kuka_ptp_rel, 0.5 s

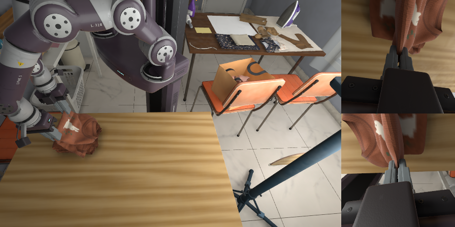R joints -21 16 60 75 21 31 -50, 389 -19 923, -7 17 -98, 79 -60 -16, 7. L joints -15 40 36 65 0 50 -117, 471 80 926, -18 4 -98, -74 65 16, 8. Torso joints 782. Base. Camera 433 601 1528, -48 -41 -78, -72 69 8

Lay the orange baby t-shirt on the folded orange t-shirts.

R: PTP_REL {A1 0.26, A2 0.76, A3 -0.33, A4 -0.50, A5 -0.37, A6 0.29, A7 0.24}
R: GRIP(4.0)
L: PTP_REL {A1 0.05, A2 0.50, A3 -0.21, A4 -0.31, A5 0.54, A6 -0.14, A7 -0.44}
L: GRIP(8.1)
